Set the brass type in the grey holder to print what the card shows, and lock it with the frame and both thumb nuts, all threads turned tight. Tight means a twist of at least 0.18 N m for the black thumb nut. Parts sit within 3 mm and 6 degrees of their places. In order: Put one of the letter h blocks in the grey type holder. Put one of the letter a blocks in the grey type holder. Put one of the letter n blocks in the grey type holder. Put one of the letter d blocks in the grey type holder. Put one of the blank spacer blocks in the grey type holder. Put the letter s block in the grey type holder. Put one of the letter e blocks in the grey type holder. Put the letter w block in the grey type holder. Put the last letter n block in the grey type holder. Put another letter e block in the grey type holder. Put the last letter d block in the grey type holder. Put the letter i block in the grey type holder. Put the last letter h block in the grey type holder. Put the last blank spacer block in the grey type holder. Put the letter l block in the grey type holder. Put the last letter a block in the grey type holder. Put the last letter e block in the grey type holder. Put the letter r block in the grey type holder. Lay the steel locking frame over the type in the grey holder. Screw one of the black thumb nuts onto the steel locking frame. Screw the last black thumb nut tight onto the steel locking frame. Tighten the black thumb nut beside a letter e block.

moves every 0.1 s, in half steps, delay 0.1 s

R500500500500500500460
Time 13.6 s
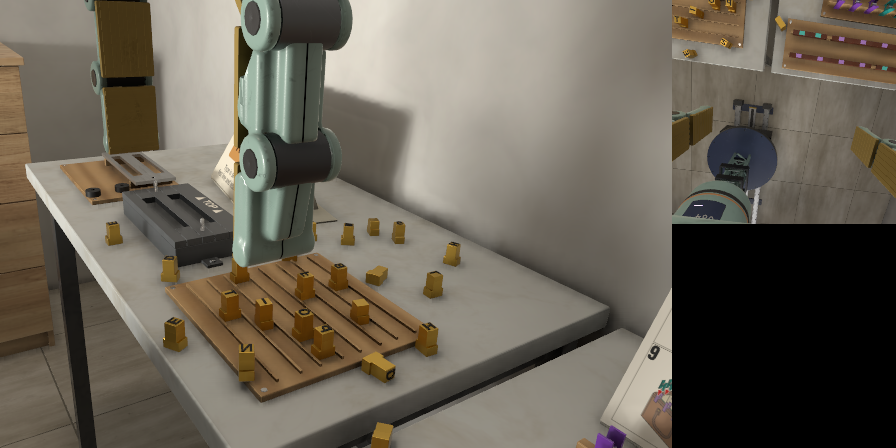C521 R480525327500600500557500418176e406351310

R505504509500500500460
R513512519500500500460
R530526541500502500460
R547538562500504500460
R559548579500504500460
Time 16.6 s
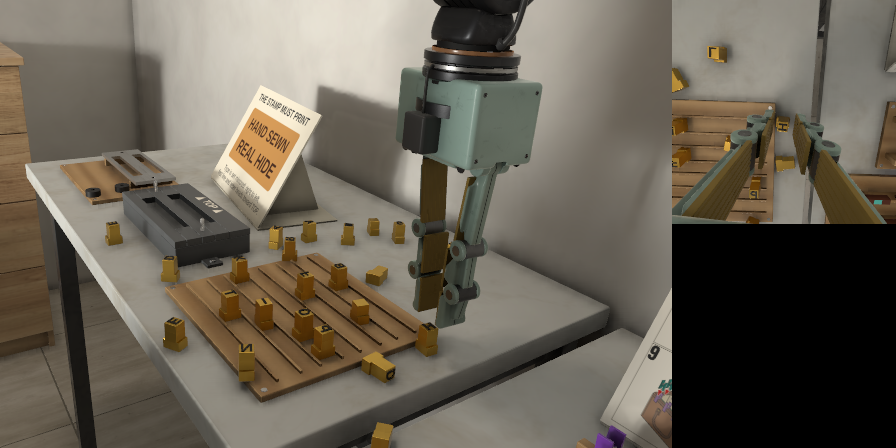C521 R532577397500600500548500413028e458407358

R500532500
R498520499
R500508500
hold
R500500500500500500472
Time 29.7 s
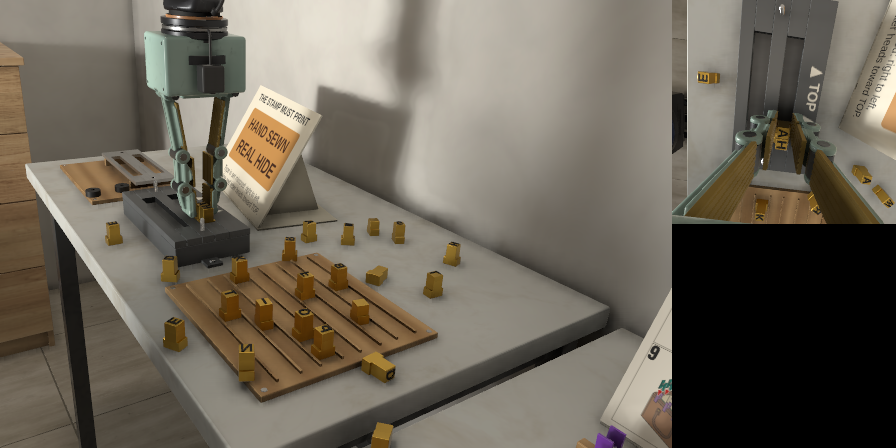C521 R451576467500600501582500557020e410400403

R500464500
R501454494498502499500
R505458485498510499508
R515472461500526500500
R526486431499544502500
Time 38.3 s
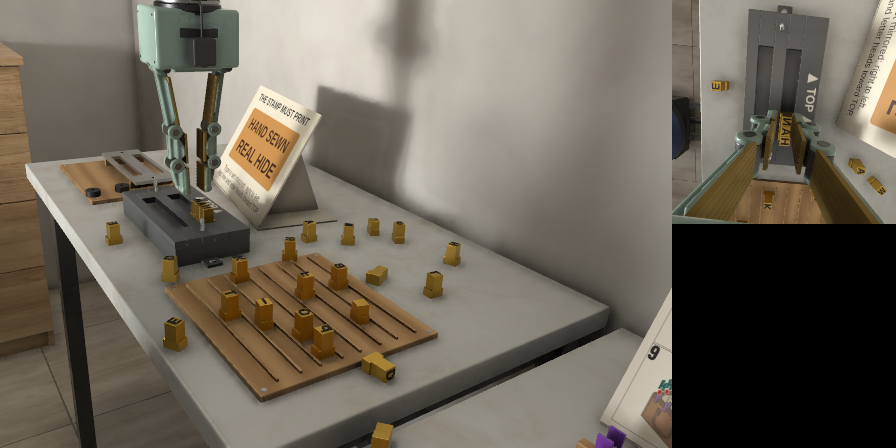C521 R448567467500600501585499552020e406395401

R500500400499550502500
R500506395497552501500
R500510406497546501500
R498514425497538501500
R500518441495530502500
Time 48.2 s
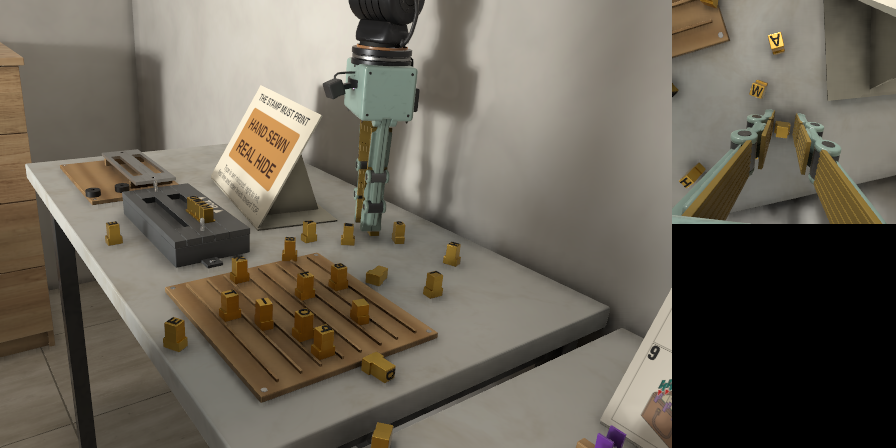C521 R516583482500600500480500598028e445444406

hold
hold
hold
hold
hold
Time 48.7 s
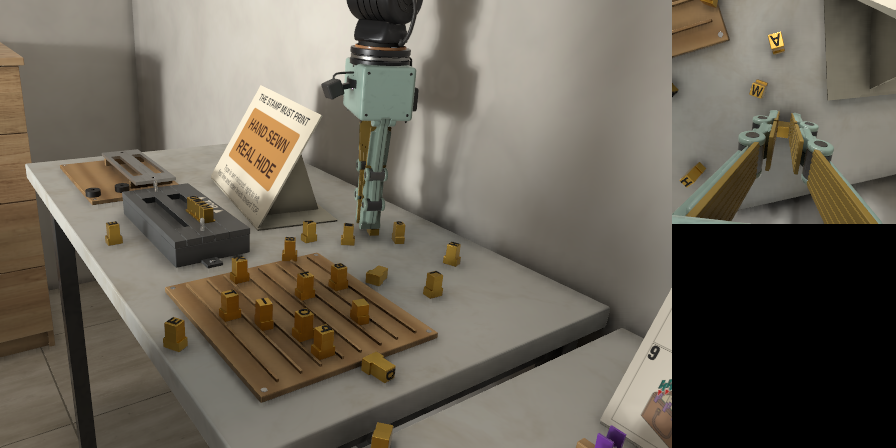C521 R516583482500600500480500598015e444443406

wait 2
R500480500
R500458500
R498428499499502502500
R493416495499504502500
R467424475499516502500
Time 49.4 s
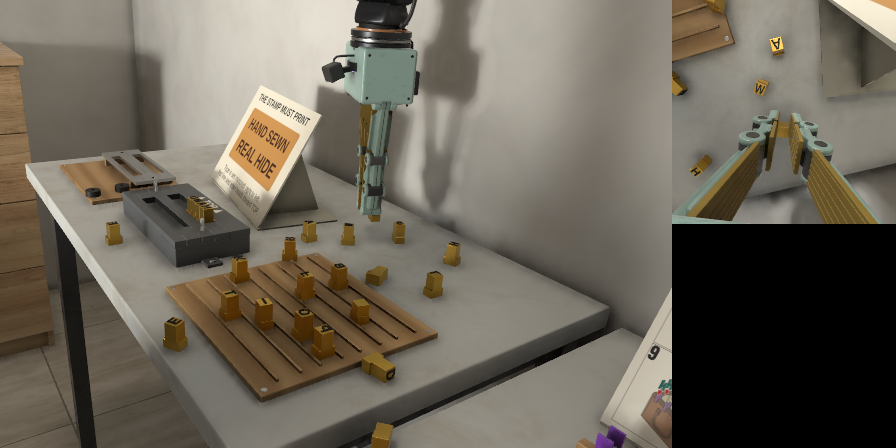C521 R516575482501600500480500598015e443438405

R439446454499528502500
R414472436499540502500
R398484429497546503500
R389492434497550503500
R384494447496554505500
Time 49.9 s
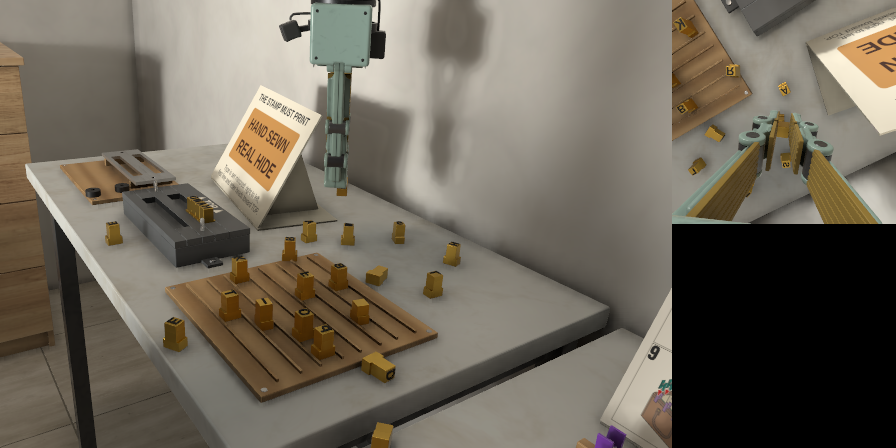C521 R499563469502600502509498600015e432411396

R377496472495556507500
R373496501495556507500
R377496531496554505500
R383496552496550505500
R394500556498544504500
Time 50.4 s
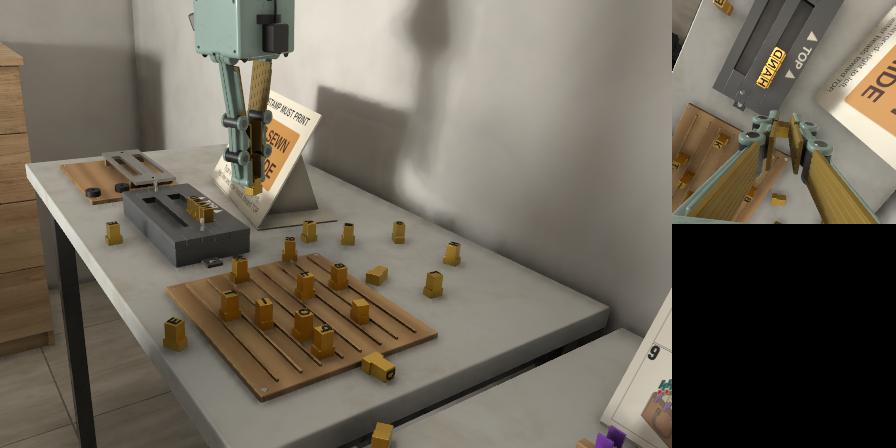C521 R466561465502600501557498582015e414395396

R409504554498538504500
R429508543501530503500
R449518532501522503500
R471536516503512503500
R490548507
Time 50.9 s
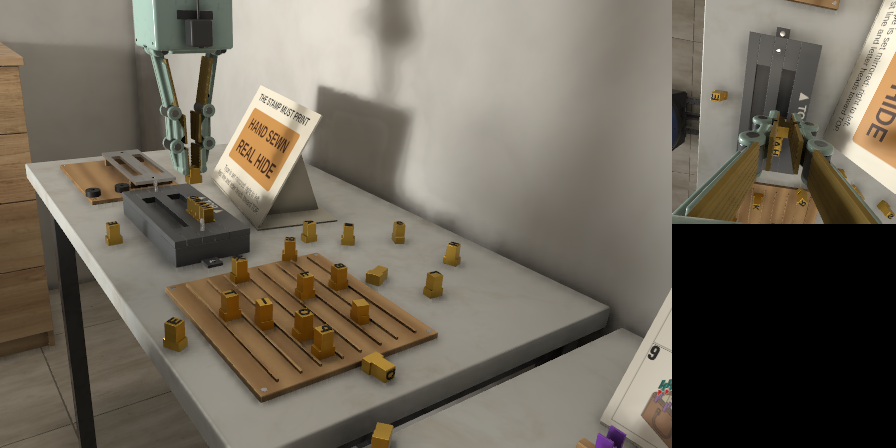C521 R444563477501600499581499559015e402396404

R500544500
R502528501
R500512500
hold
hold
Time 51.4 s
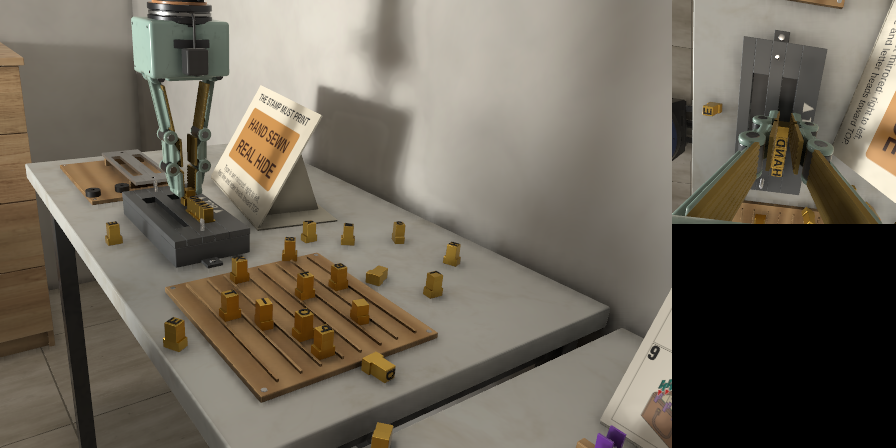C521 R443572478500600500582500557015e404401408

hold
R503508499
R503518497
R503522497
R501516498
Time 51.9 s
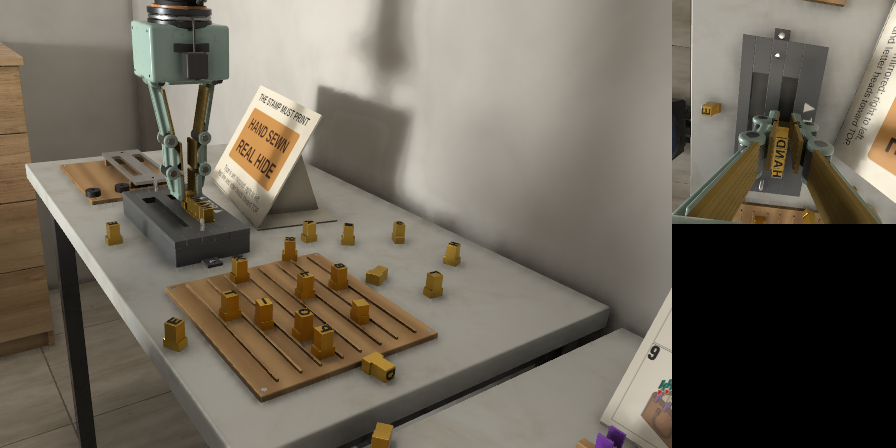C521 R443574477500600500582500558015e404402408

R501508498
hold
hold
R500504500500500500510
R500504500500500500505
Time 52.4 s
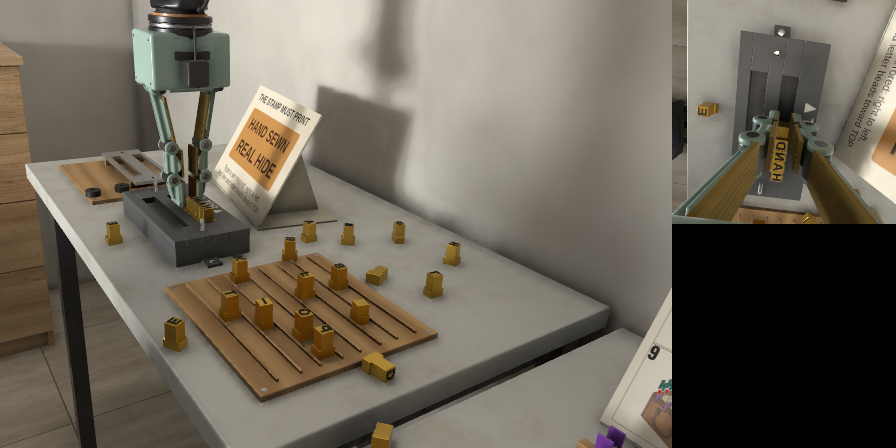C521 R444576477500600500582500558015e405403409

hold
hold
hold
hold
R500490500
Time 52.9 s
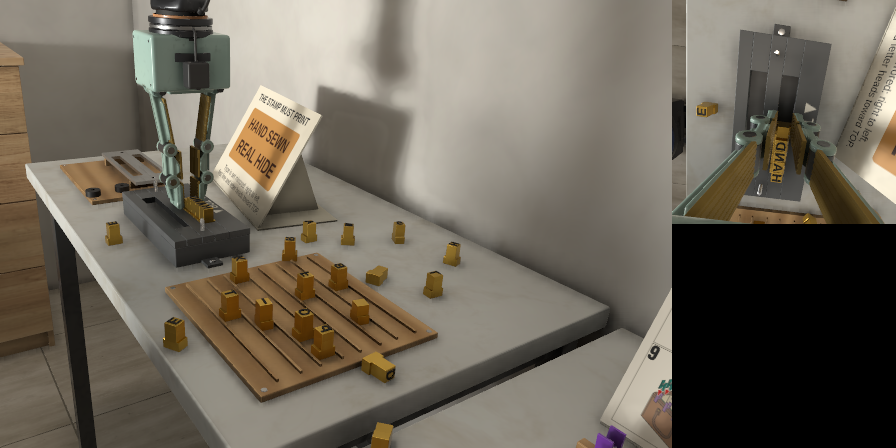C521 R444576477500600500582500558020e405403409

R500472500
R503458499
R508454497500498500500
R532464488500488500508
R565478472498474499500
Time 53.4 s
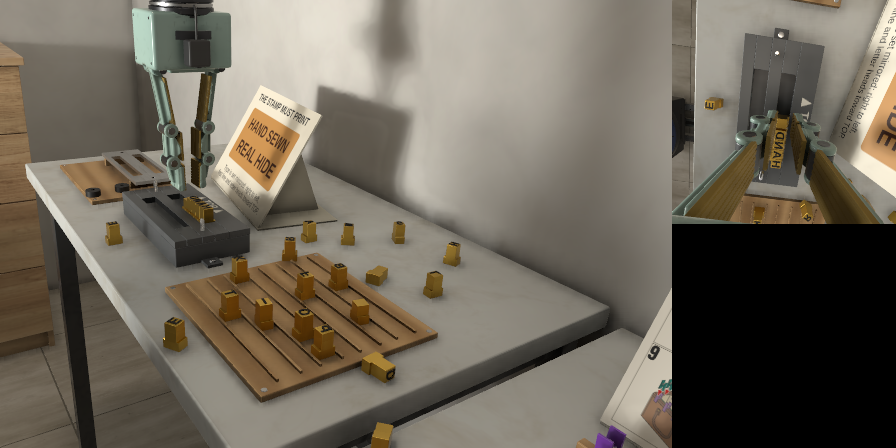C521 R445568477501600501581499559020e403398406

R595494459497462501500
R612500453499456502500
R620502456500452500500
R623504464501452498500
R625504479499452497500
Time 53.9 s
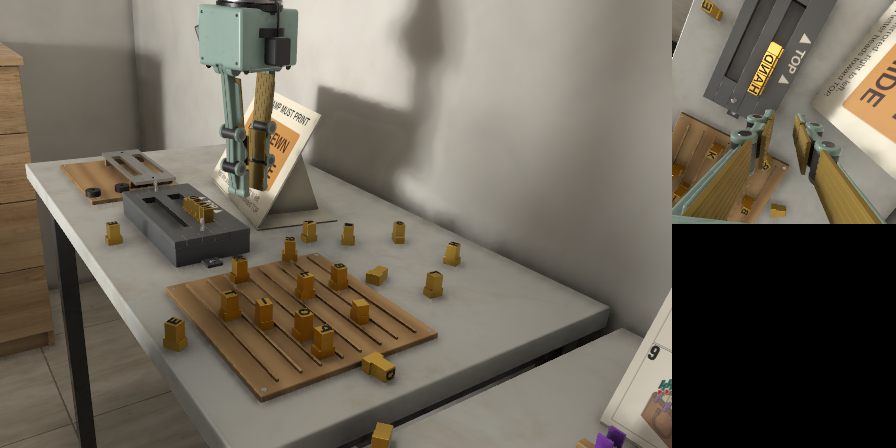C521 R472566466499600500552500585028e418400398

R630504494499450497500
R628504512499450497500
R625504529502452496500
R617506538502454496500
R606510538502458495500
